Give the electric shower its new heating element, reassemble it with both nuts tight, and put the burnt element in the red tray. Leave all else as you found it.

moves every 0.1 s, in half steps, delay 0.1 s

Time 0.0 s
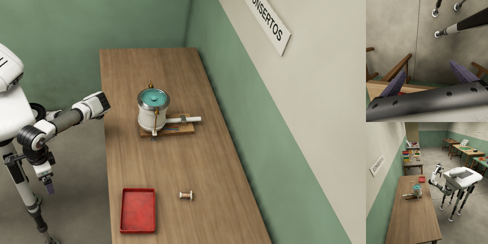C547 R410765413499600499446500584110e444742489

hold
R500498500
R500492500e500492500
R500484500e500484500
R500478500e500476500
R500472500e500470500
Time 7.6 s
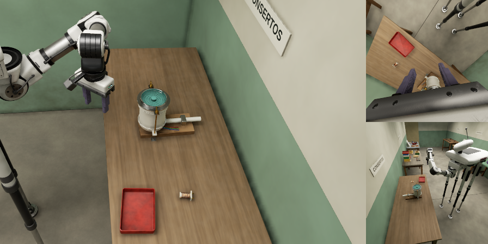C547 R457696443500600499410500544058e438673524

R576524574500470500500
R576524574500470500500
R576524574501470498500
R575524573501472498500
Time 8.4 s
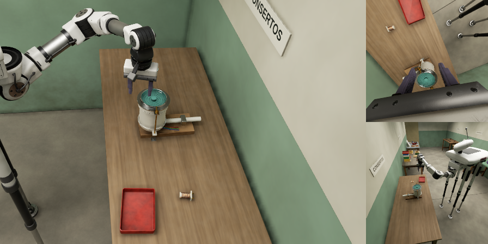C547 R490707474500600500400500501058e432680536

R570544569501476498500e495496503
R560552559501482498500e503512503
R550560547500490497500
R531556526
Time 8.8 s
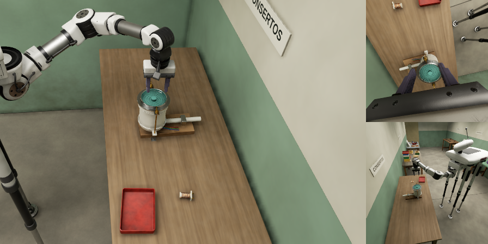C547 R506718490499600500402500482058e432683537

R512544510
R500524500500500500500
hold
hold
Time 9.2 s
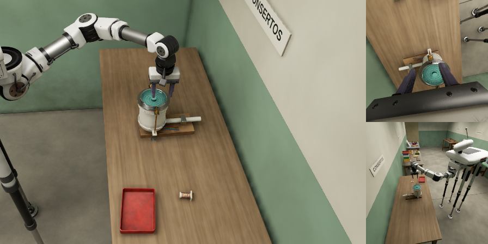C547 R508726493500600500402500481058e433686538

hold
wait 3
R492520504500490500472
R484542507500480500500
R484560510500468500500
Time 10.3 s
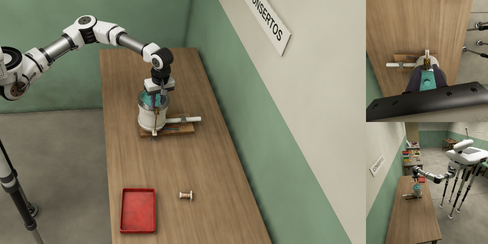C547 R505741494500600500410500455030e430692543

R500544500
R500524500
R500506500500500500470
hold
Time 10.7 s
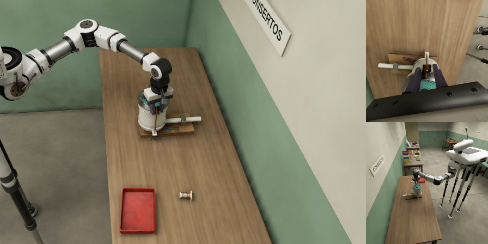C547 R505751494500600500413500451030e430697544

hold
hold
hold
hold
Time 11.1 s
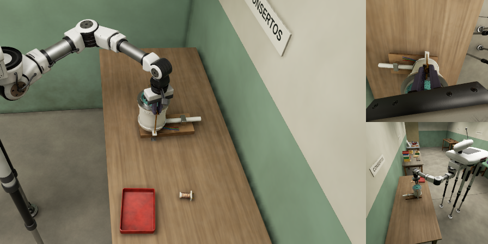C547 R505751494500600500413500450013e430697544

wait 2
R500500500500454500500
R500500500500408497500
R500500500500388497500
R500500500500386500500
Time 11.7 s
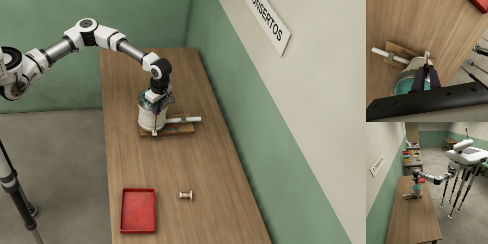C547 R505751494500600500441500419013e430695544

R498500499500386500500
R498500499501394498514
R498500499501432498500
R498500499500474500500
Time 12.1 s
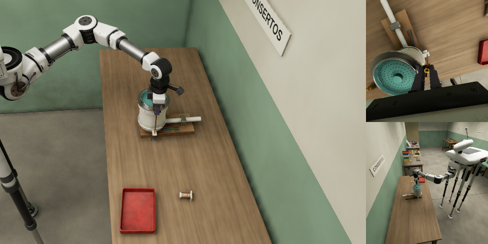C547 R505751494500600500518500402013e429691543

hold
R500500500
hold
R497500500500500500503
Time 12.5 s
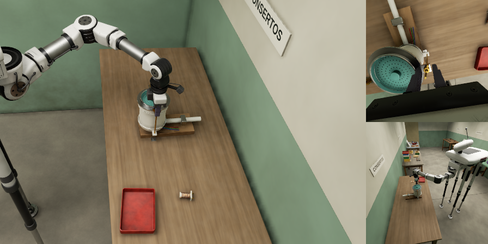C547 R505751494500600500520500402027e429691543

R482496487
R468492476
R478494464
R501498462
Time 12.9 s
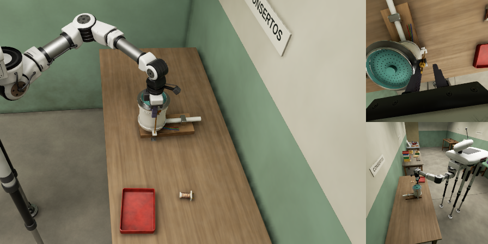C547 R501750490500600500521500402030e428690544

R526500469
R543500483
R550500503
R549500520
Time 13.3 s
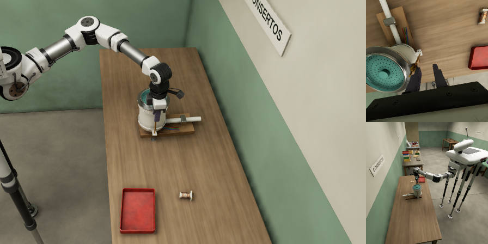C547 R506750486500600500521500402030e433690540

R526500535
R501500540
R476500532501502498500
R459500515501504498500
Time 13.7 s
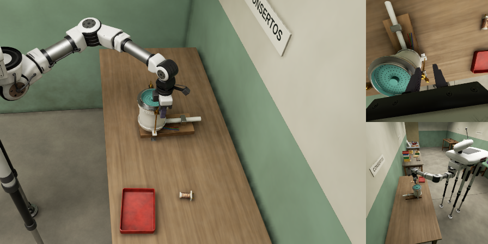C547 R510750492500600500520500402030e434691539

R451500496500504500500
R453500481499506502500e480500517
R472498468500506500500e499502502
R497500463500506500500
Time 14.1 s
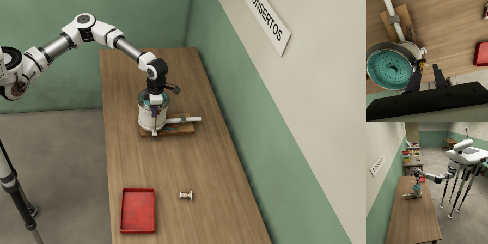C547 R501750491500600500517500401030e428690544

R521500468500506500500
R539500481500506500500
R548500499500506500500
R548500517500506500500
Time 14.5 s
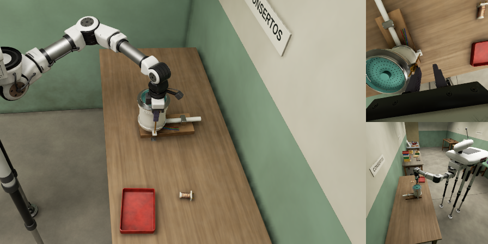C547 R505750486500600500513500401030e432691540

R528500532500506500500
R505498538500506500500
R479498535501506498500
R459500521501506498500
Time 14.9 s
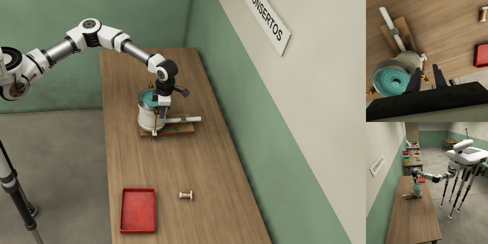C547 R509750492500600500508500400030e432692541

R449500504500508500500
R449500489499512502500
R468500473502514501500
R491500464502514501500
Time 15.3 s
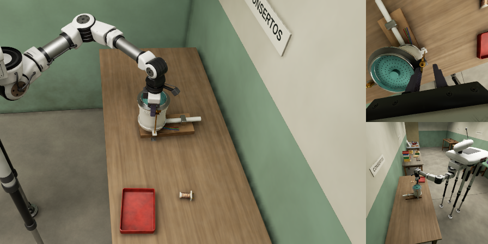C547 R500750492501600500501500400030e427691545

R515500466499514502500
R533500476499516502500
R545500490500516500500
R549500504500516497500
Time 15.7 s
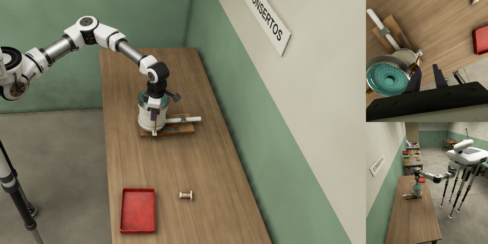C547 R504749486500600501490500400030e431691541

R532500521498516499500
R510498535500516500500
R488500537500514500500
R469500531500514500500
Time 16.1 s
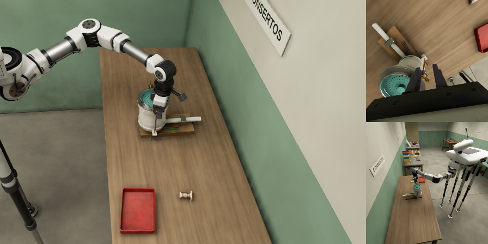C547 R509749490500600500479500402030e434693539

R467502517
R476502506502502501494
R495504503
R509506508
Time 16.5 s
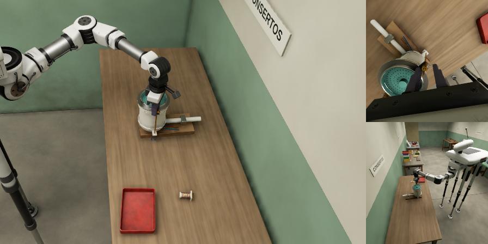C547 R503750493500600500474500403030e429693544

R509506508500500500500
R505504504
hold
R500498500500500500477
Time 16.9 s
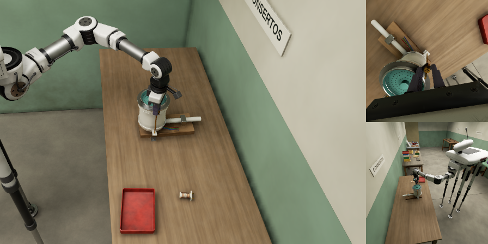C547 R505751494500600500474500404023e429693544

hold
R500500500
hold
R500500500
R500496500
R500492500
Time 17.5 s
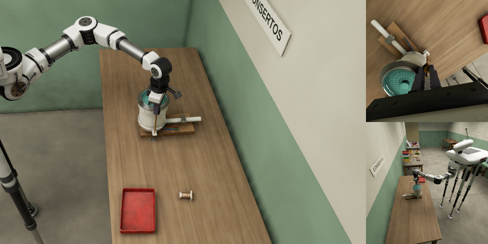C547 R505750494500600500474500404013e429693544

hold
hold
hold
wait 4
R501480498
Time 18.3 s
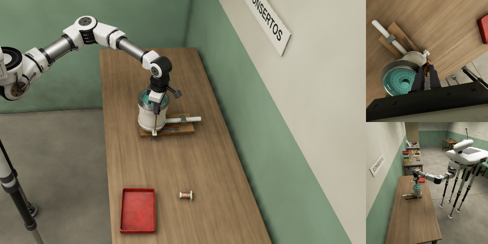C547 R505749494500600500474500404013e429693544

R507462495
R520470483
R534494469
R551522454
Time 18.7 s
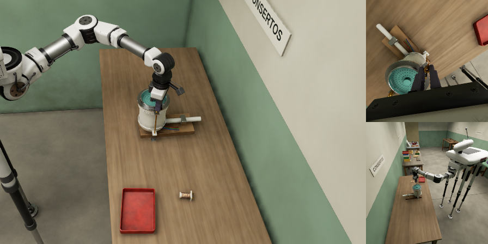C547 R508744492500600500474500404013e431690542

R561546446501500498500
R554570451
R543590461
R533602473
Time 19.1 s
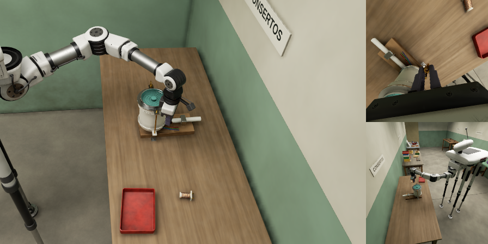C547 R519755482500600501474500403013e442695531

R524608481
R515610489
R509612492
R505608497
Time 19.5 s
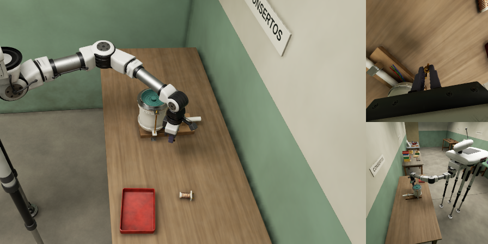C547 R523779478500600501474501403013e447707525

R503602497
R501578498
R500552500
R500524500
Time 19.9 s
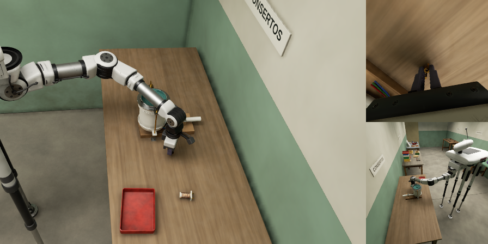C547 R524799477500600500474500403013e449719522

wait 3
R500500500
R500502500
R500506500
hold
R500500500
hold
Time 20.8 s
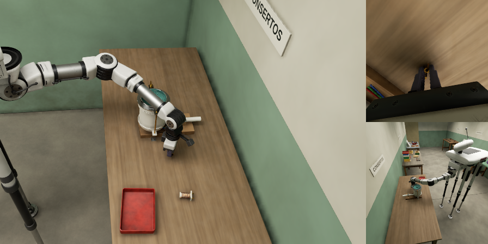C547 R524800477500600500474500403013e449720522

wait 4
R500500500500500500515
hold
hold
hold
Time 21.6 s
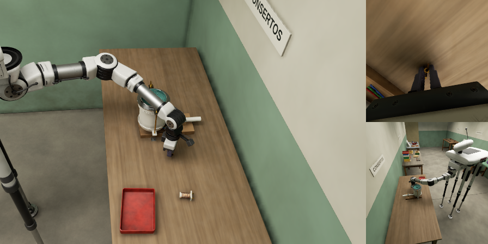C547 R524800477500600501474501403013e449720522

hold
hold
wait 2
R500476500
R500450500500502500503
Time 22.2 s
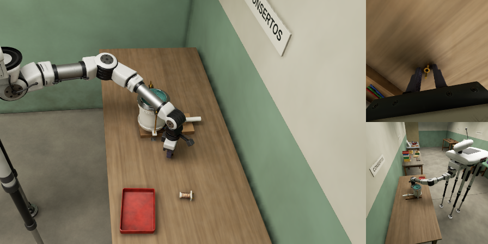C547 R524800477500600501474501403028e449720522

R499420502500506500500
R498402506500510500500
R497392510500516500500
R493392515499524502500
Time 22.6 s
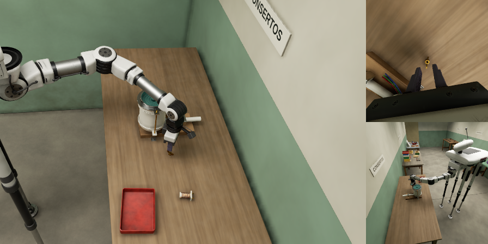C547 R524785478501600501470501405030e448711525

R488394521499528502500
R486398530500528500500
R481402539502528501500
R476408550502528501500
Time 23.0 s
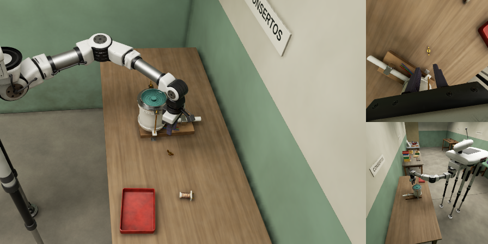C547 R522762482501600500452500412031e444700529

R470420564500528503500
R464434574499526502500
R459450586500526500500
R455464591502528501500
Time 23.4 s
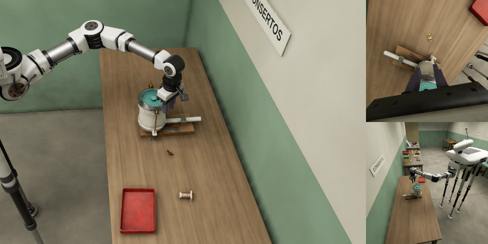C547 R514743497501600500434500425031e432690540

R454476595500528503500
R453484596499528502500
R452492598499526502500
R453496596502524501500
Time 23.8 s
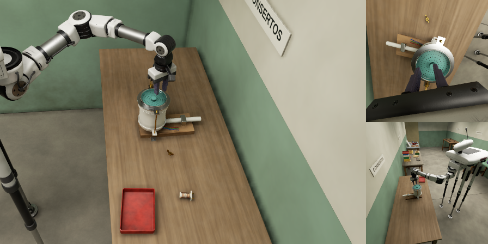C547 R506738515501600500421500439031e422689549

R459508583502518501500
R469518565500510500500
R482530537
R494534513
